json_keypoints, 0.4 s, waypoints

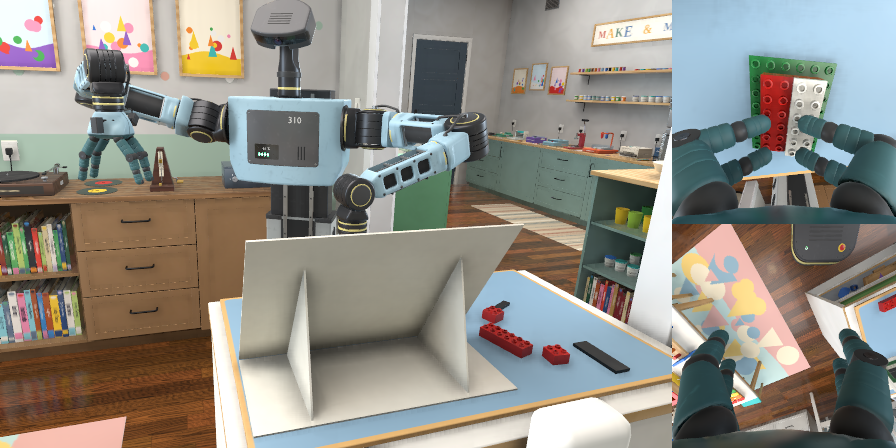R 426 -281 273, 0 0 -100, 0 100 0, 112, tips 19 -66 131, 19 66 131, -19 66 131, -19 -66 131. L 418 233 47, 1 0 -100, 31 -95 0, 22, tips 19 19 108, 19 -19 108, -19 -19 108, -19 19 108. Base. Camera 1323 350 460, -95 -16 -27, -17 98 3
{"right": {"points": [426.7, -280.8, 392.7, 426.4, -346.5, 272.6, 426.4, -214.8, 272.8], "thumb": [18.6, -65.9, 131.2], "index": [18.6, 65.7, 131.2], "middle": [-18.6, 65.7, 131.2], "ring": [-18.6, -65.7, 131.2]}, "left": {"points": [417.3, 233.3, 167.4, 424.9, 213.3, 47.5, 411.5, 253.6, 47.4], "thumb": [18.6, 19.4, 108.0], "index": [18.6, -19.3, 108.0], "middle": [-18.6, -19.3, 107.8], "ring": [-18.6, 18.9, 107.9]}, "base": [0.0, 0.0, 0.000]}

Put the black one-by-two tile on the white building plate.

{"right": {"points": [426.2, -279.6, 392.9, 425.9, -345.5, 272.9, 425.9, -213.8, 272.9]}, "left": {"points": [362.3, 330.0, 171.6, 381.4, 319.2, 51.6, 343.1, 341.6, 51.7], "thumb": [18.6, 20.0, 109.0], "index": [18.6, -20.2, 109.0], "middle": [-18.6, -20.3, 108.8], "ring": [-18.6, 19.8, 108.9]}, "base": [-0.1, 0.0, 0.000]}
